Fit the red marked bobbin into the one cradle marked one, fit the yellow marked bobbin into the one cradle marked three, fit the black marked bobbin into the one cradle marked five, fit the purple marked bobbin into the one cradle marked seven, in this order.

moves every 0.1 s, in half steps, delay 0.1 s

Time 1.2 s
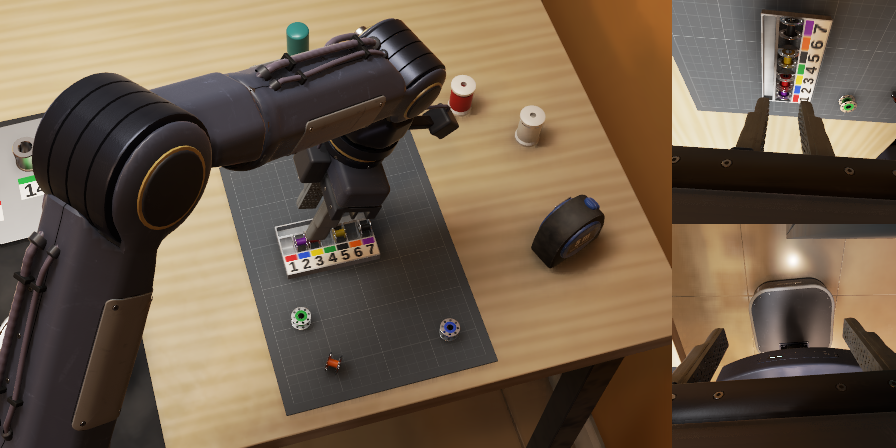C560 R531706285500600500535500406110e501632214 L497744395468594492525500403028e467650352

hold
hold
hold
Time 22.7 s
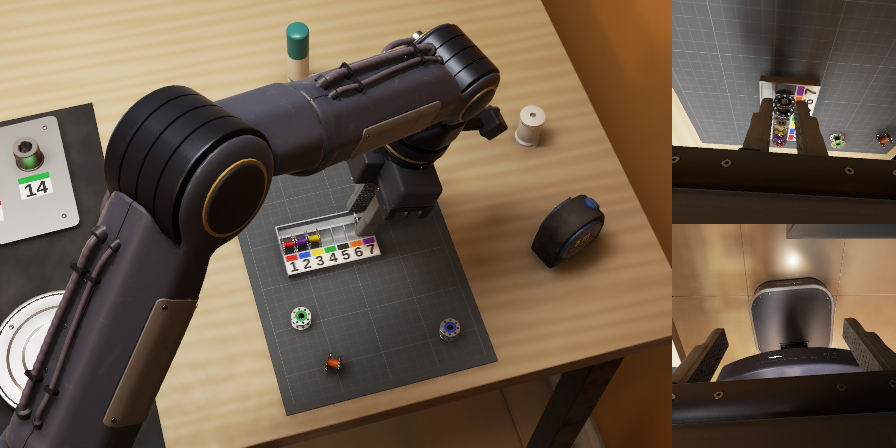C560 R531706285500600500535500406110e501632214 L508748398469595492526500403020e475657355

L473500493
L477508492
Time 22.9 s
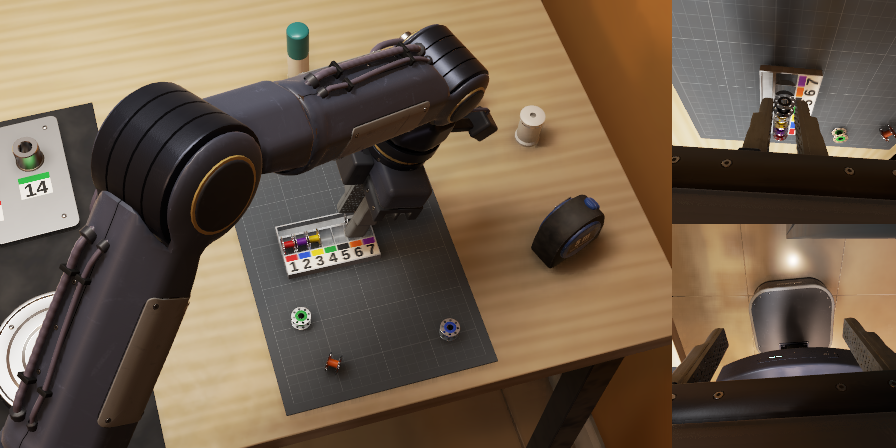C560 R531706285500600500535500406110e501632214 L505748398469595492526500403020e473656355

L485508493
hold
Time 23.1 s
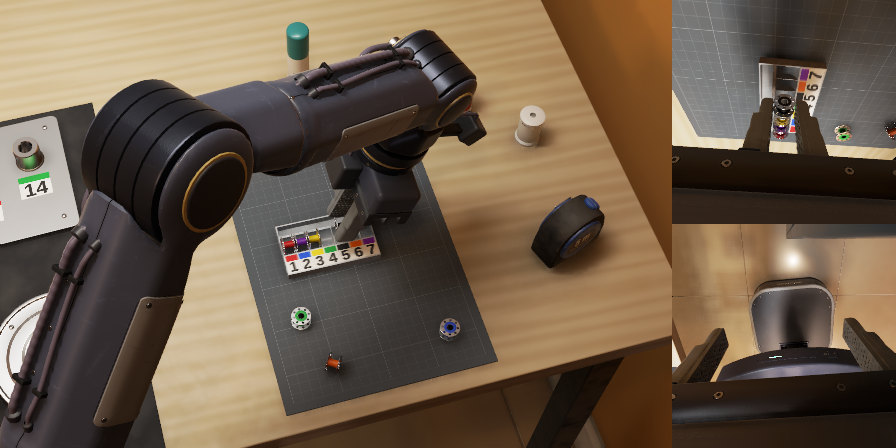C560 R531706285500600500535500406110e501632214 L504750397469595492526500403020e473655354

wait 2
L500500497
L500502497
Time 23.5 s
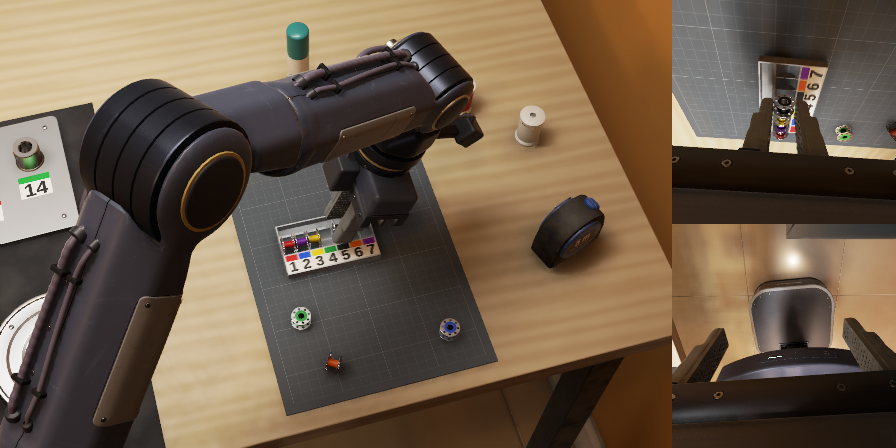C560 R531706285500600500535500406110e501632214 L504750397469595492526500403020e473655354

L500504497
L499508498
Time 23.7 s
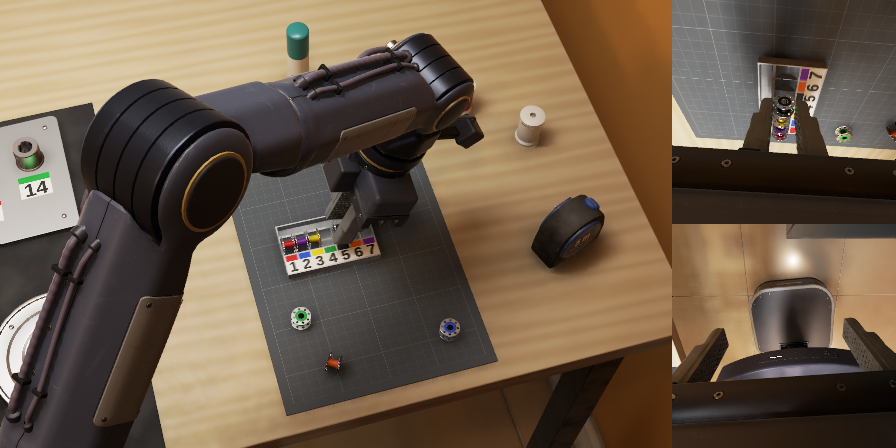C560 R531706285500600500535500406110e501632214 L504750397469595492526500403020e473656355

L499510498
L499508498
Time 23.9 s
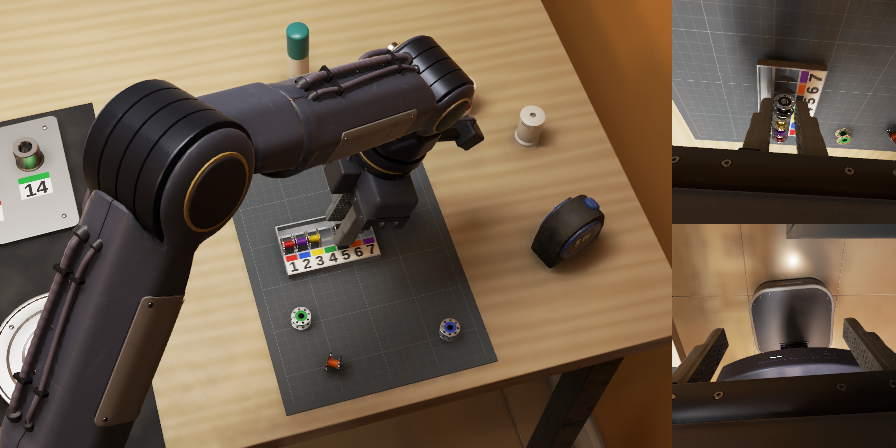C560 R531706285500600500535500406110e501632214 L504751397469595492526500403020e473656355

hold
hold
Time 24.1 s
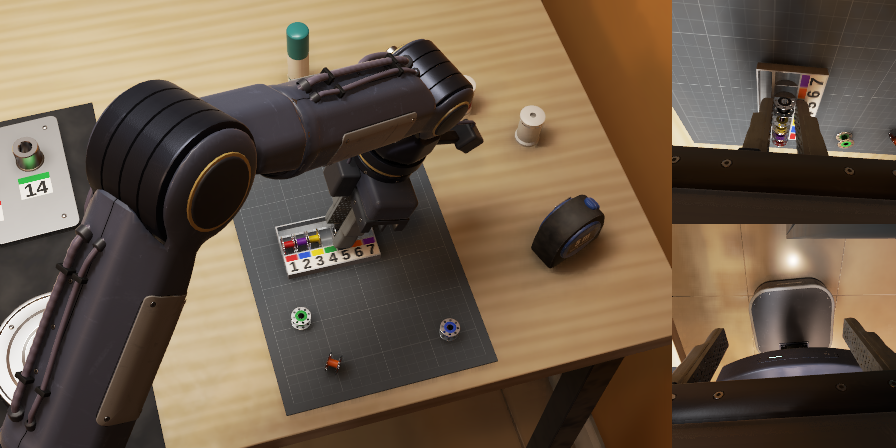C560 R531706285500600500535500406110e501632214 L504752397469595492526500403020e473656355

hold
L499498498500502500508
hold
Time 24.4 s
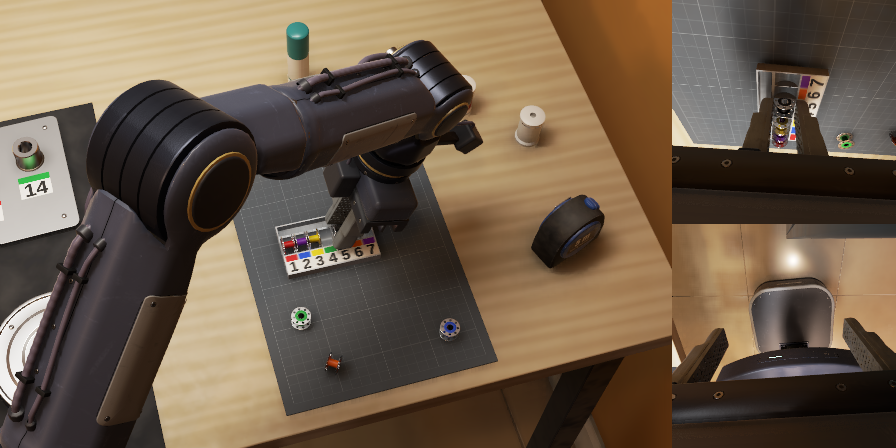C560 R531706285500600500535500406110e501632214 L504752397469595492526500403020e473656355

hold
hold
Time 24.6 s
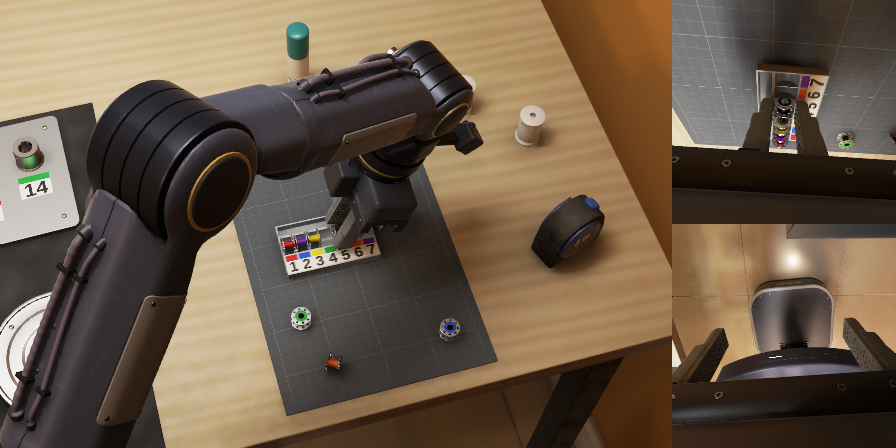C560 R531706285500600500535500406110e501632214 L504753397469595492525500403028e473656355

L492492496
L480482492
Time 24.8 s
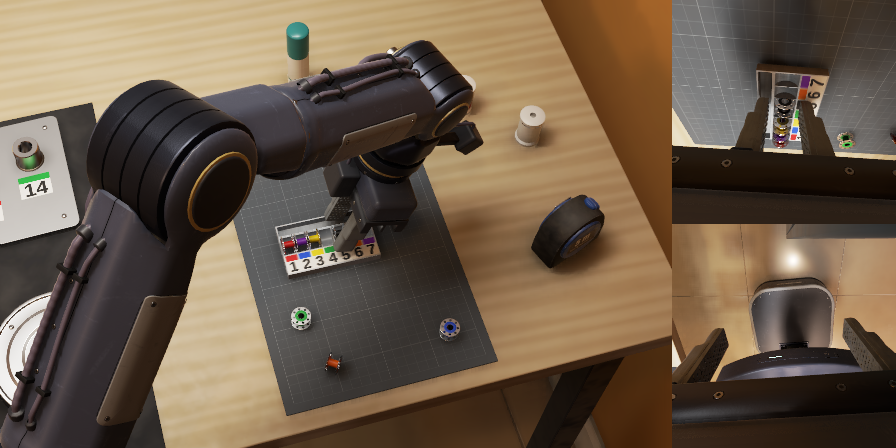C560 R531706285500600500535500406110e501632214 L504752397469595492525500403028e473656355

L469480490
L462490488
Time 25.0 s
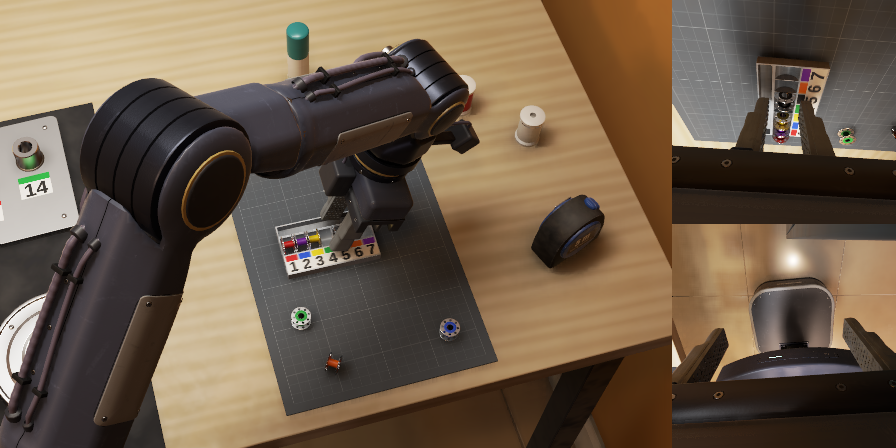C560 R531706285500600500535500406110e501632214 L501750396469595492525500403028e470654354

L462500488
L466508490
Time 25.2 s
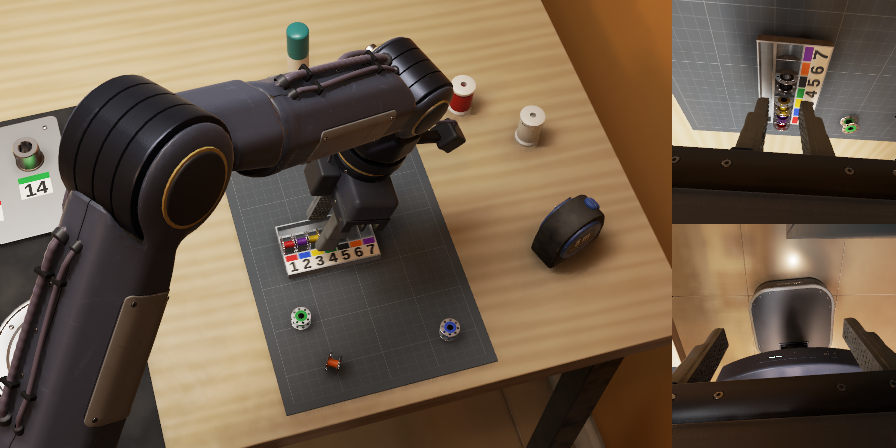C560 R531706285500600500535500406110e501632214 L498750396469595492525500403028e469652353

L478510493
L492508496
